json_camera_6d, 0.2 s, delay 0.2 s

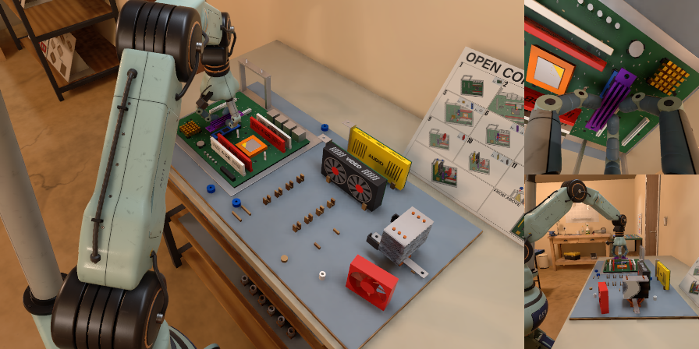R -100 -141 1082, 3 70 72, -62 -55 56, 23, tips 0 -24 132, 15 10 131, -14 10 131. Base. Camera 726, -4 -70 -71
{"arm": {"position": [-0.100, -0.141, 1.082], "rotation": [-0.783, 0.463, -0.415, -0.621, -0.548, 0.560], "gripper": 0.023, "thumb": [0.000, -0.024, 0.132], "index": [0.015, 0.010, 0.131], "middle": [-0.014, 0.010, 0.131]}, "base": [0.000, 0.000, 0.000]}

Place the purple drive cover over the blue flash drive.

{"arm": {"position": [-0.101, -0.136, 1.085], "rotation": [-0.774, 0.472, -0.421, -0.632, -0.538, 0.558], "gripper": 0.009, "thumb": [0.000, -0.018, 0.130], "index": [0.014, 0.007, 0.130], "middle": [-0.013, 0.006, 0.129]}, "base": [0.000, 0.000, 0.000]}
